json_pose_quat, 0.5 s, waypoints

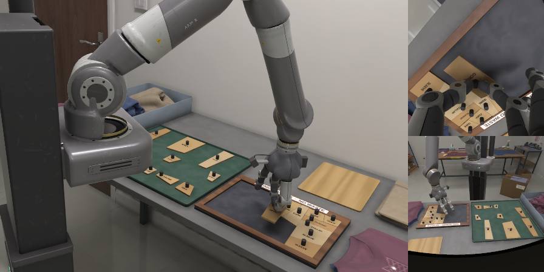R 545 -109 76, 1 2 -100, 38 92 2, 7, tips 0 -17 175, 30 98 175, 0 13 178, -30 103 174. Base. Camera -195 -849 713, 49 77 -40, 86 -51 8
{"arm": {"position": [0.545, -0.109, 0.076], "rotation": [0.002, 0.196, 0.980, 0.010], "gripper": 0.007, "thumb": [0.000, -0.017, 0.175], "index": [0.030, 0.098, 0.175], "middle": [0.000, 0.013, 0.178], "ring": [-0.030, 0.103, 0.174]}, "base": [0.000, 0.000, 0.000]}

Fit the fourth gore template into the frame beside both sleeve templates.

{"arm": {"position": [0.540, -0.149, 0.054], "rotation": [0.001, 0.197, 0.980, 0.009], "gripper": 0.000, "thumb": [0.000, -0.006, 0.171], "index": [0.030, 0.098, 0.176], "middle": [0.000, -0.004, 0.170], "ring": [-0.030, 0.109, 0.170]}}
